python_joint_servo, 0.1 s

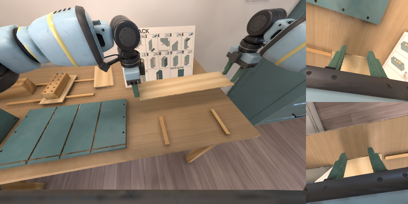R joints 123 41 -73 63 82 -104 -81, 644 -371 124, -1 0 -100, -98 -21 1, 49. L joints 136 22 -94 88 101 -90 -11, 549 74 121, 0 -2 -100, 98 21 0, 50. Torso joints 286. Base. Head 0 50. Camera 228 0 422, 64 0 -77, 0 -100 0
right.servo_j([2.153, 0.714, -1.276, 1.096, 1.424, -1.818, -1.421])
right.gripper.move(0.049)
left.servo_j([2.373, 0.378, -1.643, 1.542, 1.760, -1.563, -0.200])
left.gripper.move(0.050)
torso.move(0.286)
base.move(0.000, 0.000, 0.000)
head.move(0.001, 0.873)

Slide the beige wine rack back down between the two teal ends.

right.servo_j([2.090, 0.684, -1.158, 1.094, 1.378, -1.862, -1.425])
right.gripper.move(0.050)
left.servo_j([2.281, 0.374, -1.520, 1.544, 1.684, -1.606, -0.179])
left.gripper.move(0.049)
torso.move(0.299)
